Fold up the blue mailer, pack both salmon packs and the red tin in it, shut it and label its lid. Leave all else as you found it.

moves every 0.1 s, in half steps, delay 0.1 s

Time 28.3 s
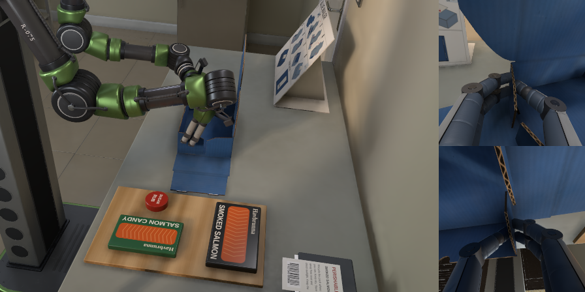C535 R489671501462592504488499401000t500494644i512507646m488508647e423630482 L516670560588527460458500409000t500508644i512493646m488494646e391636590

hold
L492510497
Rt500523487i500481491m500476487
Rt500511495i500491496m500489495
Rt500499500i500501500m500501500
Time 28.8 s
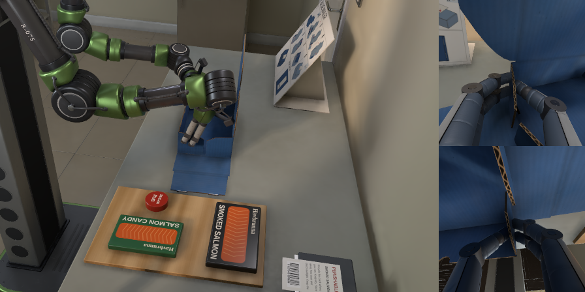C535 R490671501462593504488499401000t500494644i512507646m488508647e422630482 L516670560587527460458500409000t500508644i512493646m488494646e390636590

Rt500498500i500502500m500502500
Rt500497500i500503500m500502500
Rt500497500i500503500m500503500
Rt500490500i500509500m500508499
Rt500482501i500517500m500518499
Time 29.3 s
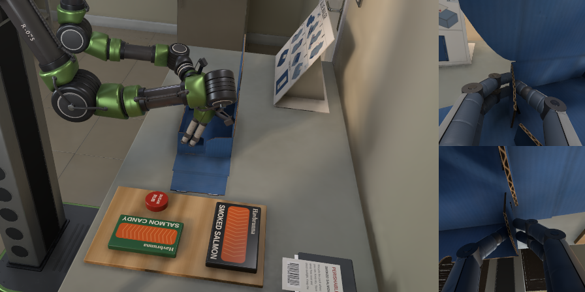C535 R490671502463593504488500401005t500490645i512510646m488513647e422630482 L516670560587527460458500409000t500508644i512493646m488494646e390636590

Rt500476500i500523500m500522499
Rt500482500m500517500
Rt500489500
Ri500505500
hold
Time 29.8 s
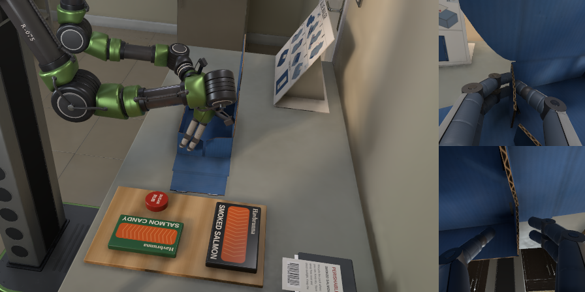C535 R490671502463593505488500401052t500465645i512534647m488534646e422630482 L516670560587527460458500409000t500508644i512493646m488494646e390636590

hold
R498498500
R498476500499500492500
R496444500498500480500
R496426499497500472500
R494426499496500468500
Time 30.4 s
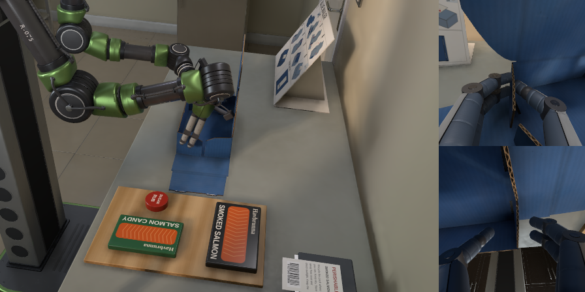C535 R490666502469595504488500401053t500464645i512535647m488535646e421630482 L516670560587527460458500409000t500508644i512494646m488494646e390636590

R495438491500498466500
R496450480503496463500
R496462468507496457500
R497468458509494446500
R496476448511494442500 L494510499497500494500
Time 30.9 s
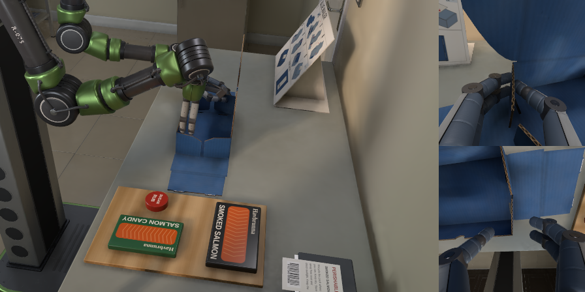C535 R490655498496600505490505401053t500464645i512535647m488535646e412633481 L516671560587527460458500409000t500508644i512494646m488494646e390636590

R497482442511494440500 L494510503491500495500
R507492425513494446500 L495510505487500496500
R518500403516492452500 L495510507483500494500
R534508373519490457500 L497512508479500495500
R547516347521488459500 L498512512475500495500
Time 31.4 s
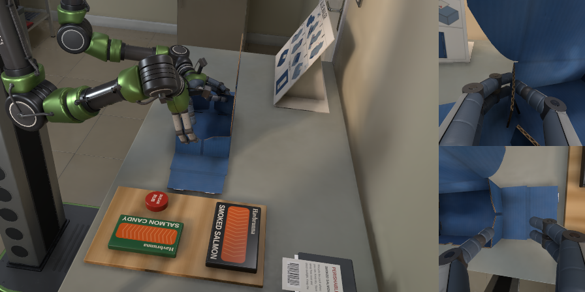C535 R492652483534593516499517401053t500464645i512535647m488535646e397636479 L515671561587525458458493410000t500508644i512494646m488494646e391636590

R554524336522488463500 L498512512475500495500
R554530340520490467500 L498514512475500495500
R545534373515492474500 L498514512475500493500
R530538416510494483500 L498514512475500493500
R515552456 L496514513477500493500t500474484i500522488m500522488
